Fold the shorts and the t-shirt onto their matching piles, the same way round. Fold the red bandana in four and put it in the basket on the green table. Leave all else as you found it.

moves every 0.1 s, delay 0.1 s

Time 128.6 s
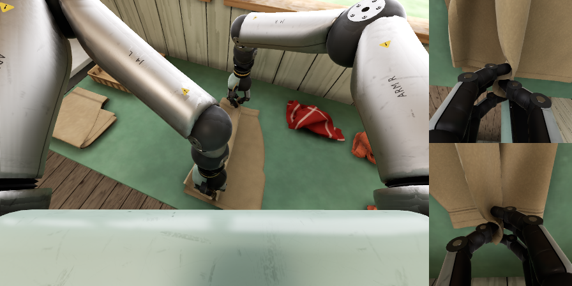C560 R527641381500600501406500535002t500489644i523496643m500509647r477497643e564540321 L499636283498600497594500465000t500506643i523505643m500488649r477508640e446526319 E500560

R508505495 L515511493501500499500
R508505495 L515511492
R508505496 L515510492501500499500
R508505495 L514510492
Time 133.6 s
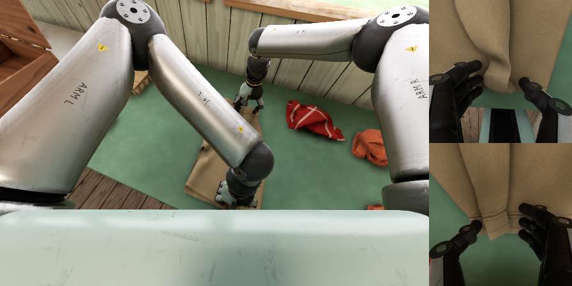C560 R539647376500600501406500535056t500462645i523535647m500536647r477535647e577542320 L520648275504600499594496465055t500537645i523465647m500465646r477465647e469539317 E500560

R509499495 L511499495499500497500e501500500
R509499495499499500500 L511499496499500497500e502499499
R509499495 L511498496499499497500e502501499
R509499495500500500500 L511498495499499497500
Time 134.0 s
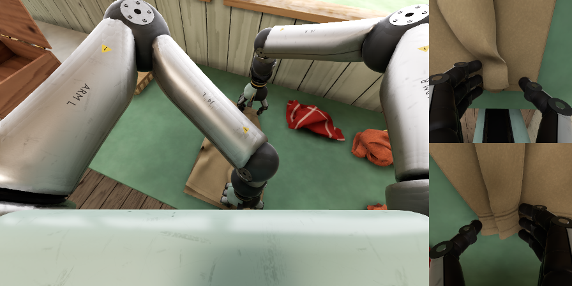C560 R543647375500600500406500534056t500462645i523535647m500536647r477535647e581542319 L524648274507600497593492465055t500537645i523465647m500465646r477465647e471539317 E500560

R509499495 L511499495499500497500
R509499495 L511499496499500497500
R509499495 L511498496499500496500
R509499495 L511498495499500496500
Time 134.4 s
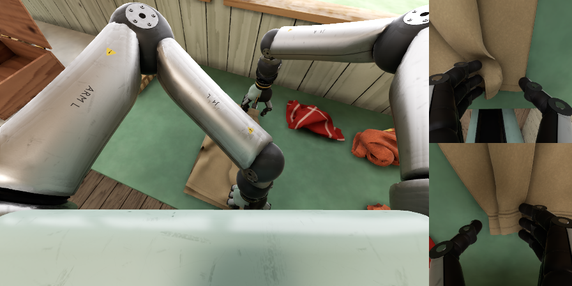C560 R547647373500600500406500534056t500462645i523535647m500536647r477535647e585541318 L530647272512599495593487466055t500537645i523465647m500465646r477465647e472540316 E500560

R509499495 L510498495499500496500
R509499495 L510498495499500496500
R509499495 L511499496498500496500
R509499495 L511499496498500496500
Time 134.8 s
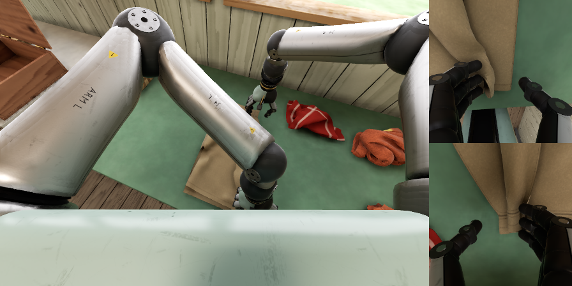C560 R552647372500600500406500534056t500462645i523535647m500536647r477535647e589541317 L536647270518598494592481466055t500537645i523465647m500465646r477465647e473542316 E500560

R509500495 L510498496499500496500
R509500495 L510498495499500496500
R509499495 L510498495499500496500
R508498495 L509498496499500496500
